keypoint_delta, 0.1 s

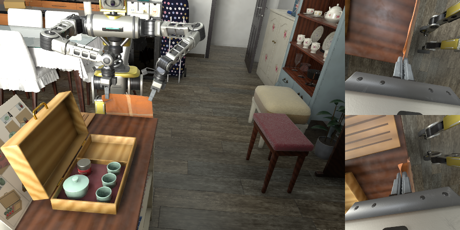R -310 597 1248, -8 100 2, 4 -2 100, 2. L -78 588 1235, -33 94 2, 5 -1 100, 3. Base. Camera 726, 3 48 87, 100 -6 0

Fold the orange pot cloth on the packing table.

R498516463498498479498502488 L499515462501502488500498479 B500500500
